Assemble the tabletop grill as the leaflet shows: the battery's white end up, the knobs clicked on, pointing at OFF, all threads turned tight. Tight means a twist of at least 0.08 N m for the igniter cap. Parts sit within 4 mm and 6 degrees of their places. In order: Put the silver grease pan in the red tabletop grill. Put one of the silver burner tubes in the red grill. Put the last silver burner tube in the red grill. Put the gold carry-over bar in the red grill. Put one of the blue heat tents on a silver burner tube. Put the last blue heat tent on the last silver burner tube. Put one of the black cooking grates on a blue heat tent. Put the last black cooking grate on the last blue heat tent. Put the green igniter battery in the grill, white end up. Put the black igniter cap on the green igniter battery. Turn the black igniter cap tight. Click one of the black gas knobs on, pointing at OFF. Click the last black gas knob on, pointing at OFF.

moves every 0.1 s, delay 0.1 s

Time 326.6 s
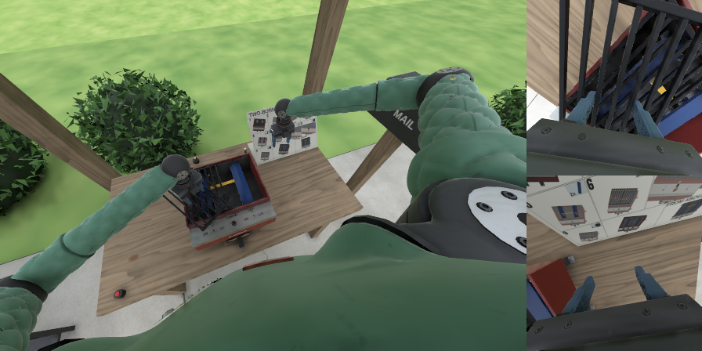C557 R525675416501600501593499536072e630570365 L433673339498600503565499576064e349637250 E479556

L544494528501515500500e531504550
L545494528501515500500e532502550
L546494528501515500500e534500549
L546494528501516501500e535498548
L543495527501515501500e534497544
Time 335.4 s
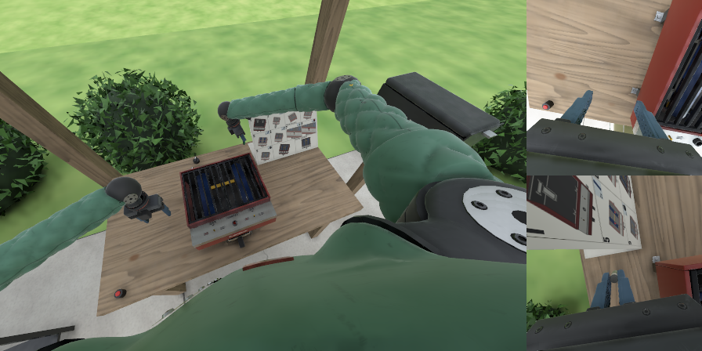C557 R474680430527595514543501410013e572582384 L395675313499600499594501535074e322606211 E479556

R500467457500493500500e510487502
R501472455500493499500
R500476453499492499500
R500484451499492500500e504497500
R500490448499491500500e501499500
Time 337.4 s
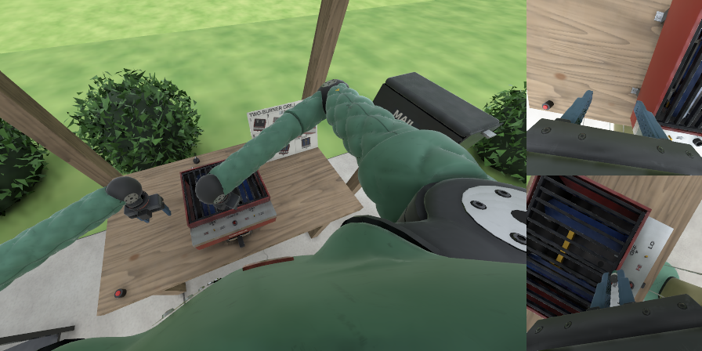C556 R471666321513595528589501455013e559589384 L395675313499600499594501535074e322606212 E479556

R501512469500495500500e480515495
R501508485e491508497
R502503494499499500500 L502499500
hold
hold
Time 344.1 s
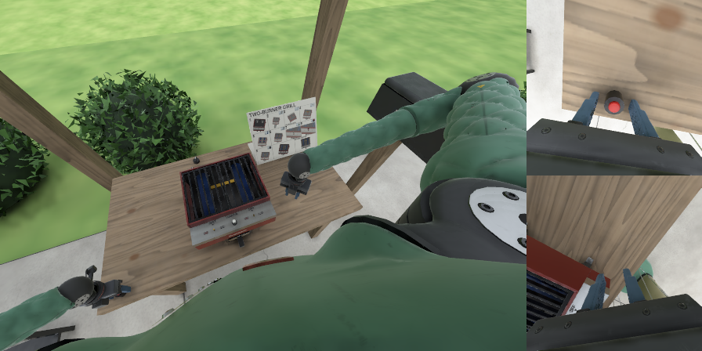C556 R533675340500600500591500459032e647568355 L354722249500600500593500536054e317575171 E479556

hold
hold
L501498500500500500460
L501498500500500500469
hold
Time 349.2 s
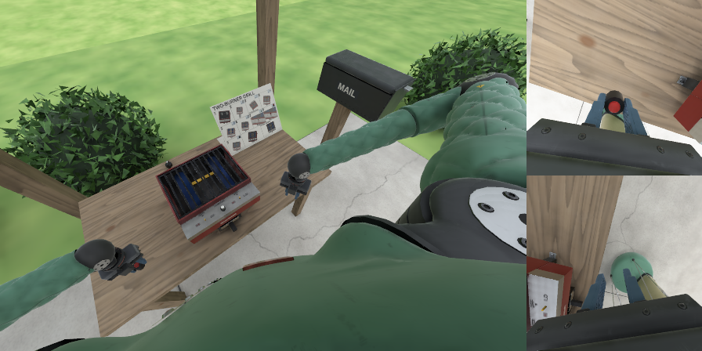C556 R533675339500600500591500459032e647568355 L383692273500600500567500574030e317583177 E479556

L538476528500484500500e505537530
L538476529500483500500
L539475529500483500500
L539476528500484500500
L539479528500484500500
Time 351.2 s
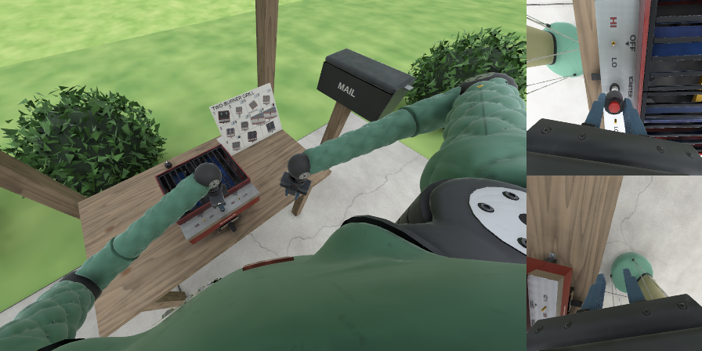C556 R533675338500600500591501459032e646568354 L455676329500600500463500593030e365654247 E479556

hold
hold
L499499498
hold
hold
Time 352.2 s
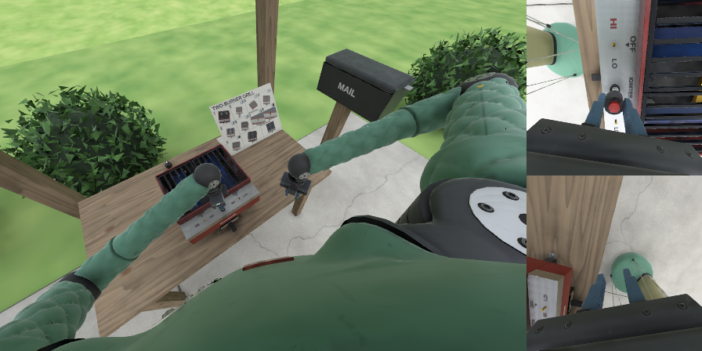C556 R533675339500600500591501459032e646568354 L455678329500600500462500593030e365655246 E479556

L498518498
L499514499
L499514499
L500513498
L500507498
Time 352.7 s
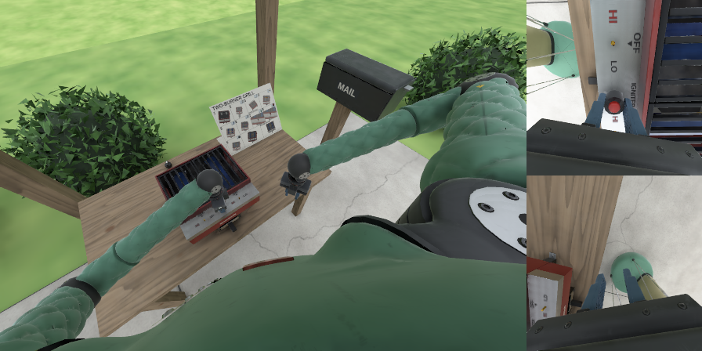C556 R533675339500600500591501459032e646568354 L455687329500600500462500592031e366656243 E479556

L499502498
hold
hold
L499502498500523500500e487485513
L499502498500546500500
L499502498500554500500e475470525
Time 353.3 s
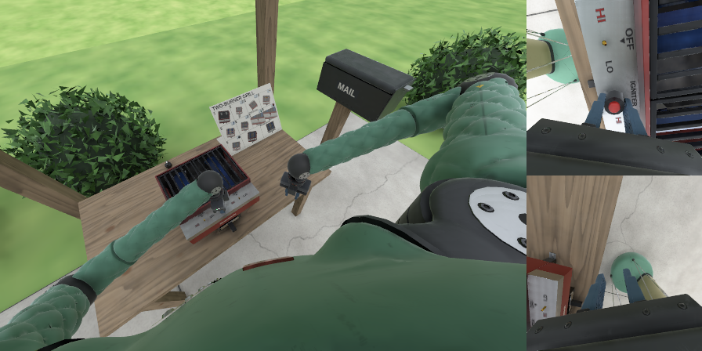C556 R533676339500600500591501459032e645568355 L455687329500600500494500600030e361651247 E479556

L499502498500555500500
L499502498500555500500
L499502498500555501500e483470525
L499502498500556501500
L499502498500556500500
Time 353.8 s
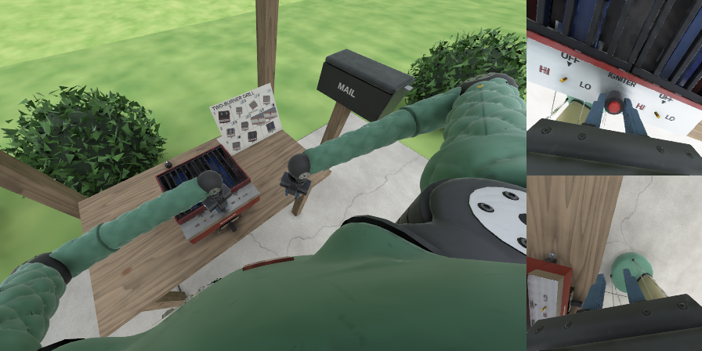C556 R533676339500600500591501459032e646568354 L455687329500600500582500558030e350635259 E479556

L499502498500556500500e488472524
L499502498500554501500
L499502499500555500500
L499502499500555500500e493472521
L499502498501555500500
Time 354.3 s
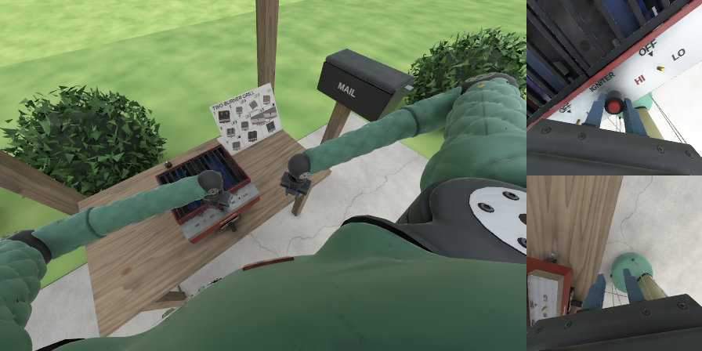C556 R533675339500600500591501459032e646568354 L455687329500600500591500459030e344620270 E479556

L499501498501555500500
L499501498500555500500e498474522
L500501498500555500500
L500501498501554500500
L500501498501556500500e500472522
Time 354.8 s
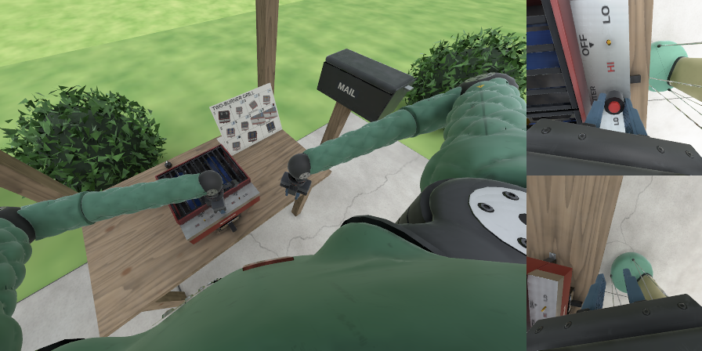C557 R533675338500600500591501459032e646568354 L455687328500600500513500401030e342606279 E479556

L500501498501556500500
L500501498501554501500
L499501498501555501500
L500501498500555500500
L500501498500556500500e506471522
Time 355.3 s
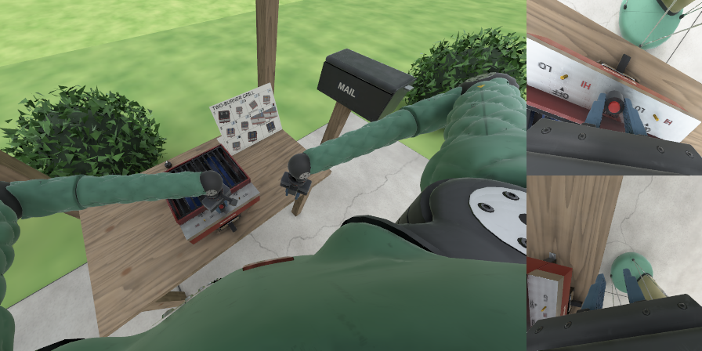C557 R533675338500600500591501459032e646568354 L455687328500600500421500439030e342591290 E479556

L500501498501555500500
L499501498500555500500
L499501498500555500500
L499501498500555500500
L499500498500552500511e513471521
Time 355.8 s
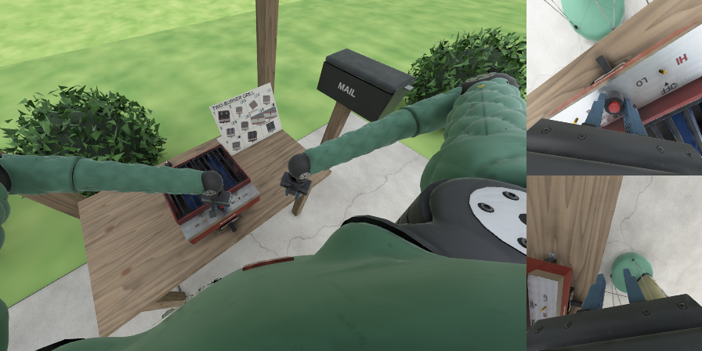C557 R533675338500600500591501459032e646568354 L455687328500600500407500536030e346575300 E479556

L499500498500532500500
L499500498500512500500
hold
L499498498500496500500
L500499498500477500500
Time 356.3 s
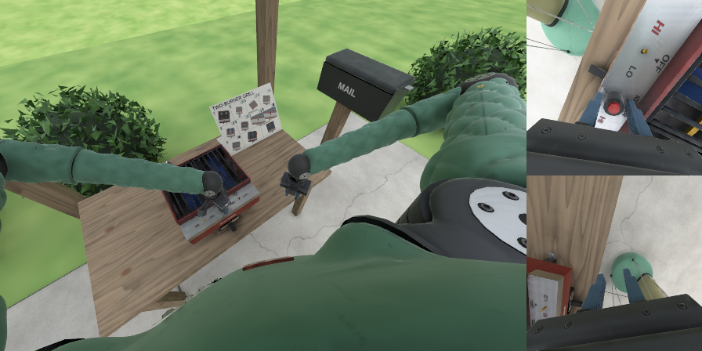C557 R533675338500600500591501459032e646568353 L455688328500600500419500559041e348571303 E479556

L500499498500457500500
L500499499501447500500
L499499499501446500500
L500500499500445500500
L500500499500445500500
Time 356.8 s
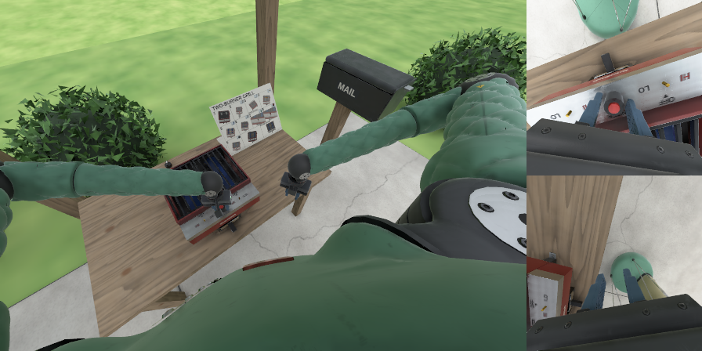C557 R533675338500600500591501459032e646568354 L455688328500600500404500472041e343586293 E479556

L500499499500445500500e497527484
L499499499500445500500
L499499499500445500500
L500500498500444500500
L500500498501446501500e502525485
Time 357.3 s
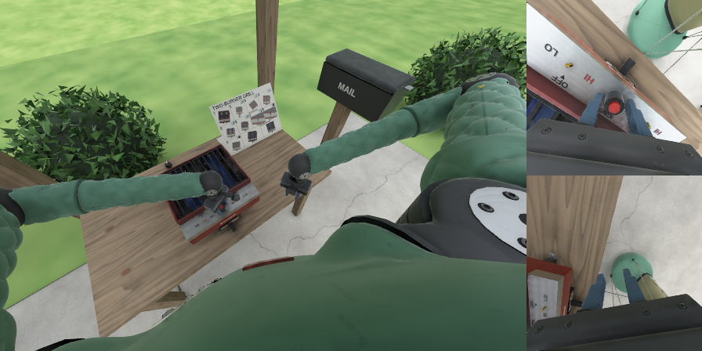C557 R533675338499600500591501459032e646568354 L455687328501600499466500406041e342598285 E479556

L499499498501446501500
L500499499500447500500
L500500499500446500500
L499499499500445500500e505526484
L499499499500445500500
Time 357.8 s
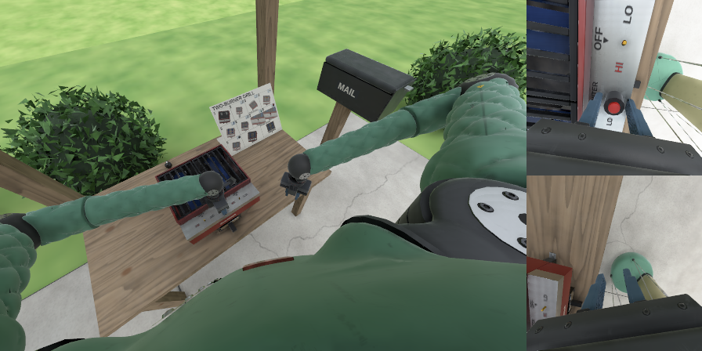C557 R533675338499600500591501459032e646568354 L455688328500600499571500429041e343615273 E479556

L500499499501446500500
L500499498501446500500e509526483
L499500498500446500500
L499500499500446500500
L500500499500446500500e513526483
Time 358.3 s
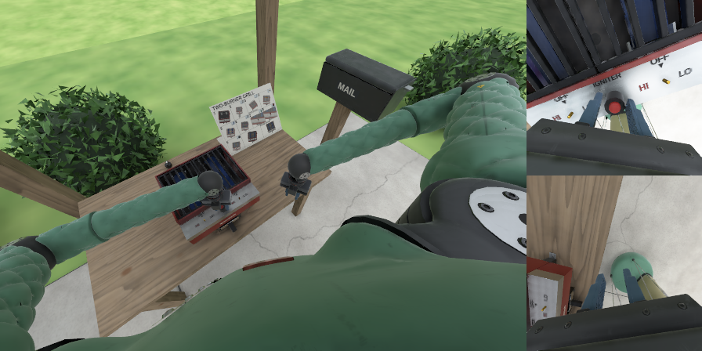C556 R533675338499600500591501459032e646568354 L455688328500600500597500524041e348630262 E479556

L500499499501446500500
L500499499500445500500
L500499498500445500500e518528483
L500499498500445501500
L499499499501445501500
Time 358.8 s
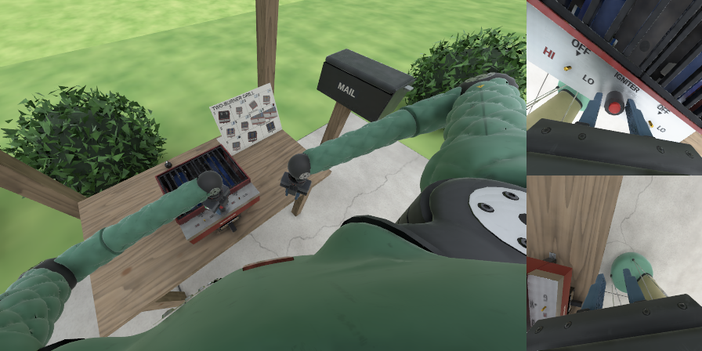C556 R533675338500600500591501459032e646568354 L455687328500600499530500595041e356645251 E479556

L499499499501445500500e524528480
L500499499500449500500
L500500498500469501500
L500500498
hold
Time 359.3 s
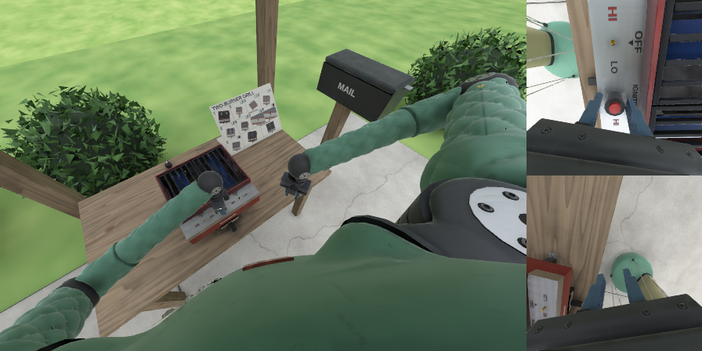C556 R533675339499600500591501459032e646568354 L455688328500600500462500592041e365656243 E479556

L499499500500500500460
L499499499500500500460
L499499498501500500460
L500499498501500500490
L499499498500501500490
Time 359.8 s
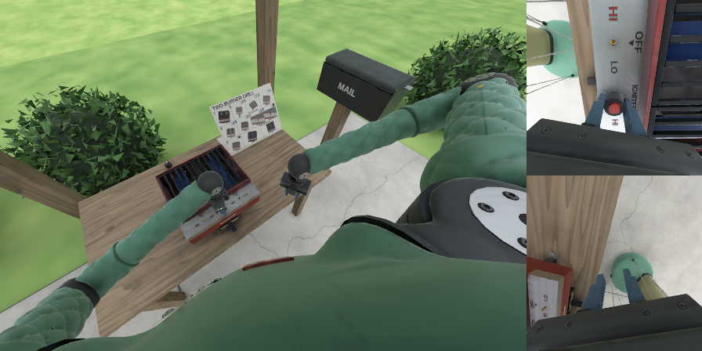C556 R533675338500600500591501459032e646568354 L455688328500600500461500592030e365656242 E479556

L500499498500501500490
hold
hold
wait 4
L500499498500523499500e487485514
L500498498500546499500
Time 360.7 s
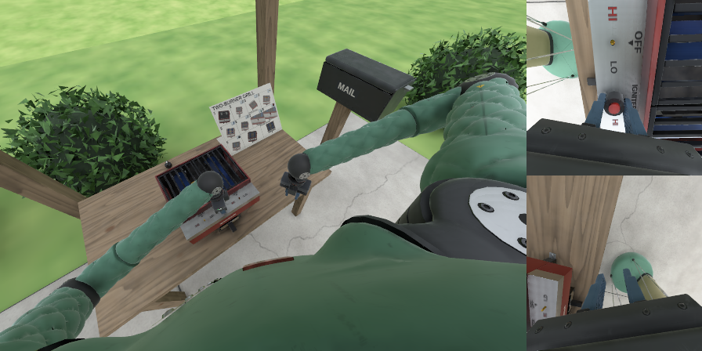C556 R533675339500600500591501459032e646568354 L455688329500600500466500594030e363654244 E479556

L500498498500554500500
L500498498500554500500e479470526
L500498498500556500500
L500498498500556500500
L499498498500555500500e485471525
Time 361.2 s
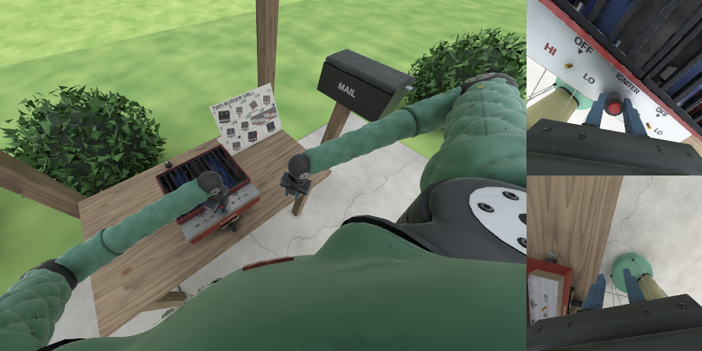C557 R533676338500600500591501459032e646568354 L455688328501600500561500579030e352638256 E479556

L499498498500555500500
L499498498501554500500
L499498498501554500500e490471523
L499498498501555500500
L499498498500555500500
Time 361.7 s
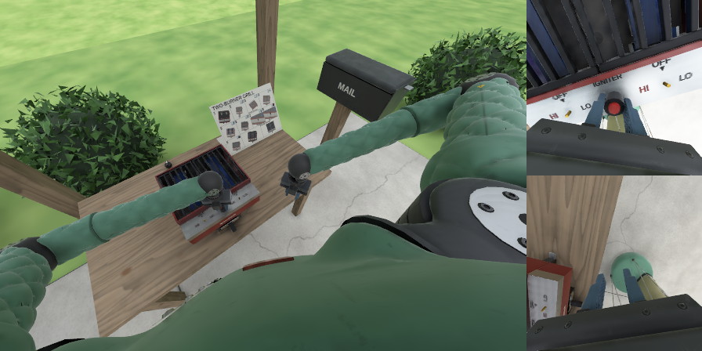C557 R533675338500600500591501459032e646568354 L455688328500600500600500498030e346626265 E479556

L499498498500554500500e494472522
L499498498500554500500
L499498498500555500500
L499498498500556500500
L499498498500555500500e499471522
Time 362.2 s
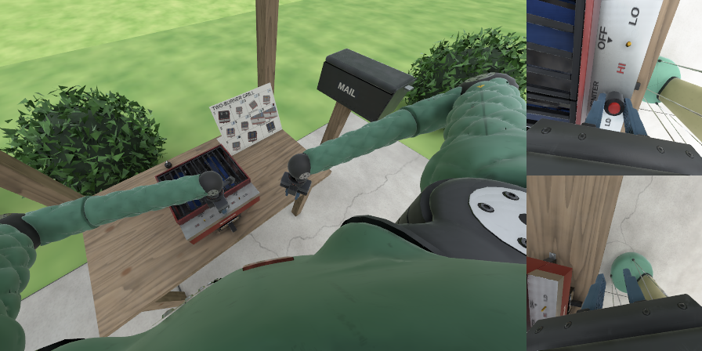C557 R533675338500600500591501459032e646568354 L455688328500600500541500409030e342609277 E479556

L499498498500555500500
L499497498500554500500
L499497498500555500500e501471521
L499497498500555500500
L499497498501554500500
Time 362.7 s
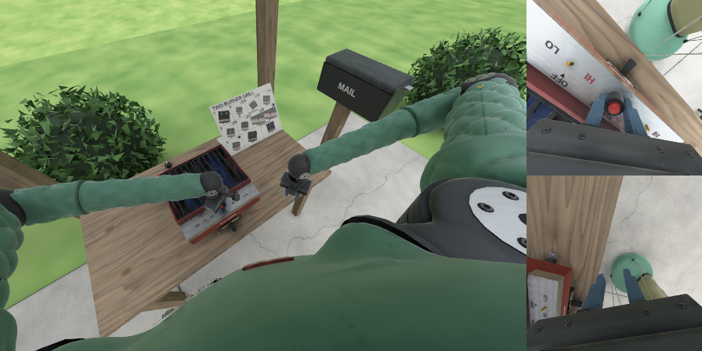C557 R533675338500600500591501459032e646568354 L455688328500600500443500418030e342594288 E479556

L499497498501555500500
L499497499501555500500e507469522
L499497499501555500500
L499497499501554500500
L499497499500555500500
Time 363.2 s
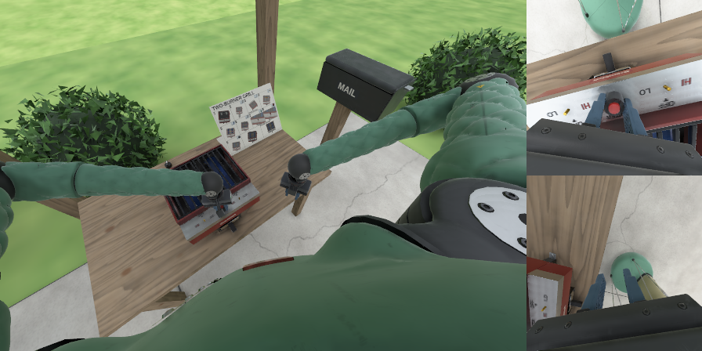C557 R533675338500600500591501459032e646568354 L455688328500600500400500506030e345578298 E479556

L499497499500552500511
L499497499501531500500
L499497498500512500500
hold
L500498499500496500500
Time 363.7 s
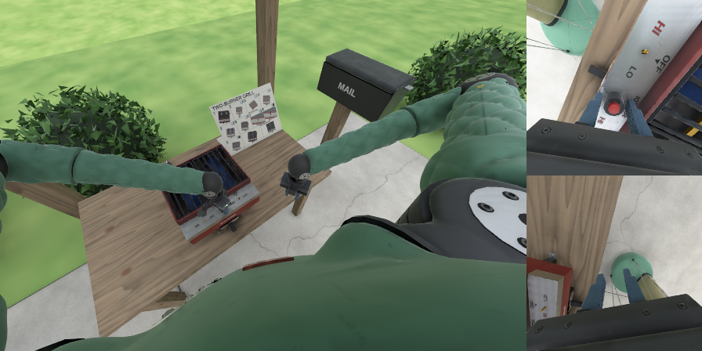C557 R533675338500600500591501459032e646568354 L454688328500600500421500562041e348570303 E479556

L501499499501477500500
L501499499500456500500
L500499499500447500500
L499499499501446500500e493528483
L499499498501444500500
